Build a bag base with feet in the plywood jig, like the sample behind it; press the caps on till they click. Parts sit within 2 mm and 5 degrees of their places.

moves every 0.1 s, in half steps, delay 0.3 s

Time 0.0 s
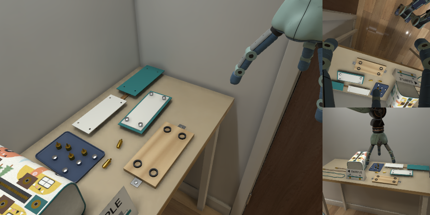C541 R553559333500600501429501429142t500418647i571541647m429541647e554471250

hold
R489502489
R472504472
R453504451
R436506434
R428508426
R426508426
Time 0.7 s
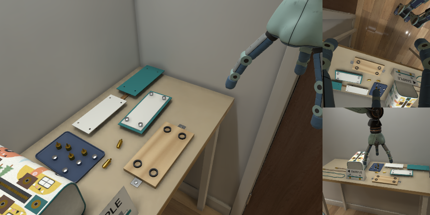C541 R547559328500600501429501429142t500418647i571541647m429541647e553470245

R428508426
R427510424
R425510424
R428508428
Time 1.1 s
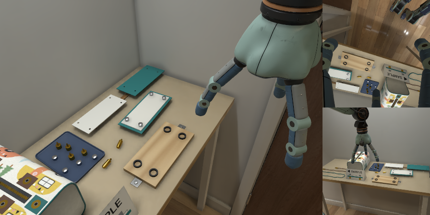C541 R531561312500600501429501429142t500418647i571541647m429541647e553467233

R438506438496498500500
R453506453
R472504474498500502500
R489502489
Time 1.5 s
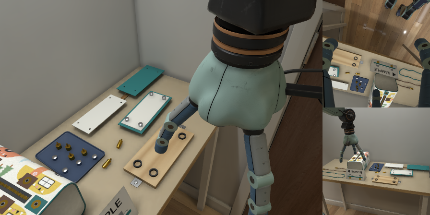C541 R515563295501600500430501429142t500418647i571541647m429541647e555466227

hold
hold
hold
B501499500
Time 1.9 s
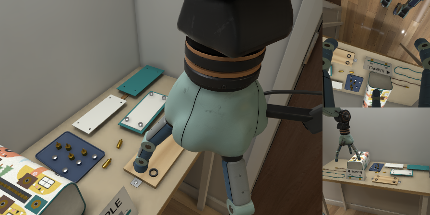C541 R512564292500600500430500429142t500418647i571541647m429541647e556466226

B504495500
R500500502 B508491500
B513486500
B517481500
B521477500
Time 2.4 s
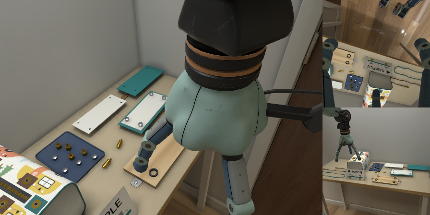C541 R512564293500600500430500429142t500418647i571541647m429541647e556466228

B524474501
B526471501
B529468500
B531466500
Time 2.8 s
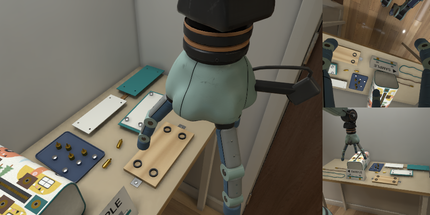C541 R513564306500600500430500429142t500418647i571541647m429541647e556466241

B533464500
B534463501
B534463501
B534463500
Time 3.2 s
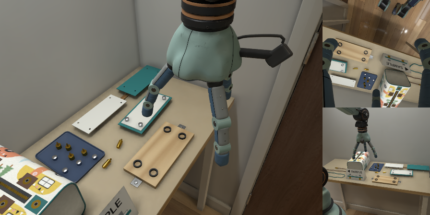C541 R514564325500600500430500429142t500418647i571541647m429541647e557466261

B533463500
B532464500
B530467501
B529469500
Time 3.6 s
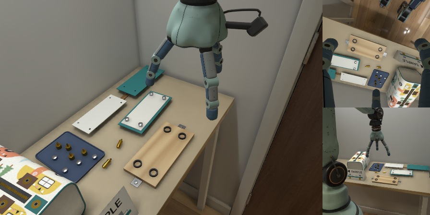C541 R514564347500600500430500429142t500418647i571541647m429541647e558466283

B526472500
B522475500
B519478501
B516482500
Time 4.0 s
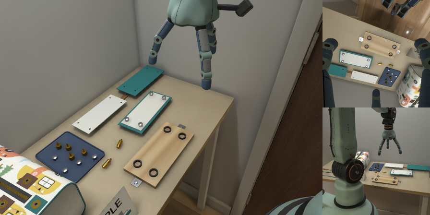C541 R515564366500600500430500429142t500418647i571541647m429541647e558466302

B512487500
B507492500
B503497500
hold
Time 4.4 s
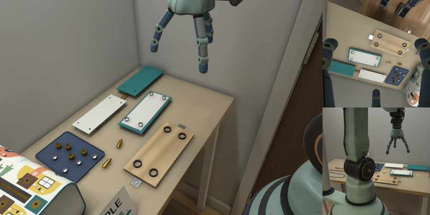C541 R515564379500600500430500429142t500418647i571541647m429541647e559466312

hold
hold
hold
R478512497500514500500t500503500i497498500m503498500
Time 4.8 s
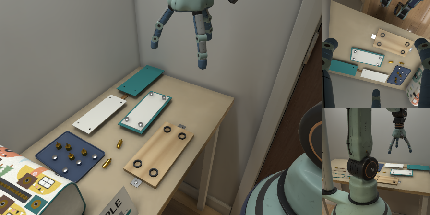C541 R515564380500600500430500429142t500418647i571541647m429541647e559466313

R449524491500528500500t500512500i490494500m510494500
R425534486500532500500i490494500m510494500
R411540483500532500500t500510499i491495499m509495499
R405544482500532500500t500507500i491495500m509495500
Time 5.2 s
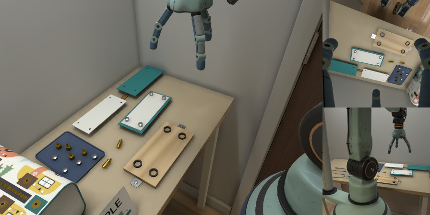C541 R512565379500600500425500434142t500420647i569539647m431539647e557466316

R403546484500530500500t500505500i490495500m510495500
R401548482500532502500t500505500i490494500m510494500
R401546482500532502500t500506500i490494500m510494500
R403544484500532502500t500508500i490494500m510494500
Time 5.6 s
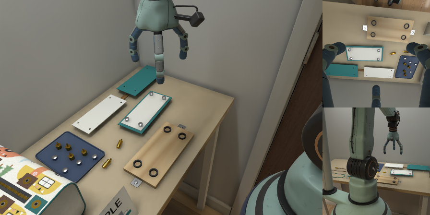C541 R490575375501600500410501456111t500435647i554531647m446531647e546470325

R403546484500532502500t500508500i490494500m510494500
R405550484500532502500t500509500i490494500m510494500
R405552482500532502500t500509500i490494500m510494500
R407554483500532502500t500509500i489494500m511494500
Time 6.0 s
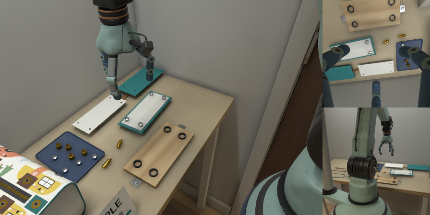C541 R471584372501600500403501476090t500442647i544525647m456525647e531477332

R409556485500532502500t500511500i489494500m511494500
R413562485502532500500t500512500i489494500m511494500
R419568487502532500500t500512500i489494500m511494500
R427578488500532502500t500512500i495497500m505497500
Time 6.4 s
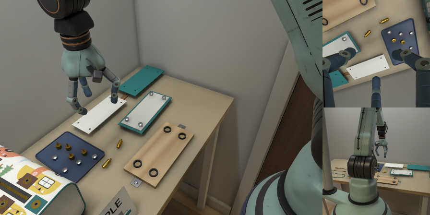C541 R451596368500600500400500501064t500453647i531518647m469518647e514488336

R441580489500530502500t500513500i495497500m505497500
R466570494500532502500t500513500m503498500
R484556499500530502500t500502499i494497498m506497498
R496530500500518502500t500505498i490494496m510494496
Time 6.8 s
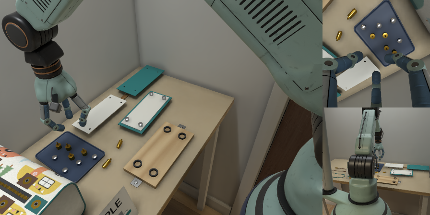C541 R434611365501600500403501525038t500468647i521512647m479512647e499503338

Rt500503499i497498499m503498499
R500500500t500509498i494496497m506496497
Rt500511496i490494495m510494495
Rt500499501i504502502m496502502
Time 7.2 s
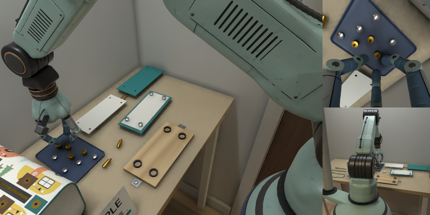C541 R430621364501600500409501541021t500477646i514508645m486508645e496508339

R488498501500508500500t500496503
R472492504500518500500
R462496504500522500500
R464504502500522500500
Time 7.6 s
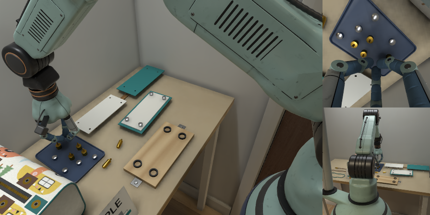C541 R430621364500600500409500541012t500483645i511506644m489506644e495508339

R478506501500516500500
R490502501
hold
hold
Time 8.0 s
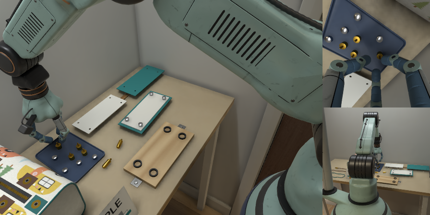C541 R423621365500600500416501555023t500480647i517509646m483509646e492514339

R500514502
R500528502
R500534502
R500534500
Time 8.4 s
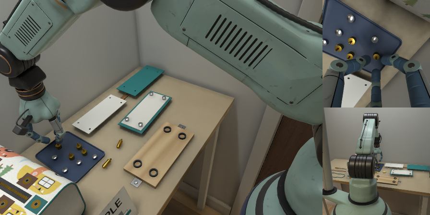C541 R422622365500600500417500556023t500480647i517509646m483509646e491515339

R500530500
R500524500502500502500
R500514500
R500508498500500500500
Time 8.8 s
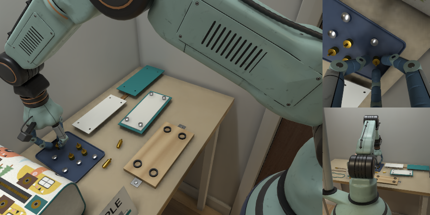C541 R422629365500600500417501556023t500480647i517509646m483509646e490519340

R500508500
hold
R500506500
R500500498
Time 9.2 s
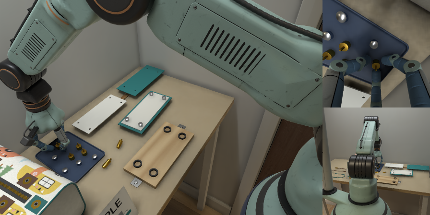C541 R422630365500600500417500556023t500480647i517510646m483509646e489519340

R500492498t500505500i496498500m504498500
hold
Rt500506500i496498500m504498500
Rt500505500i496497500m504498500
Rt500505500i496497500m504498500
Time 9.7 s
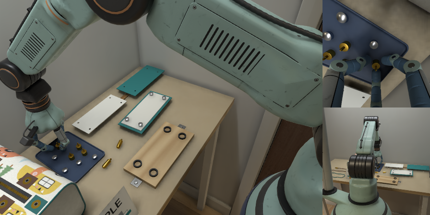C541 R422629365500600500417500556017t500484647i514508647m486508647e490518339

Rt500501500i499500500m501499500
Rt500505497i495497497m506496497
Rt500509495i489494493m511493493
Rt500512493i486492491m514492491
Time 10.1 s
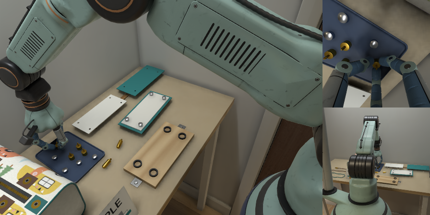C541 R422629365500600500417500556012t500487648i512507647m488507647e490518339

Rt500511494
Ri488493493
Rt500510495m513492492
hold
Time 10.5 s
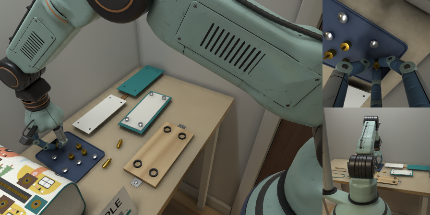C541 R422629365500600500417500556009t500488646i511507646m488507646e490518339

R500496500
R500476500
R504454500
R524440493
R547440483
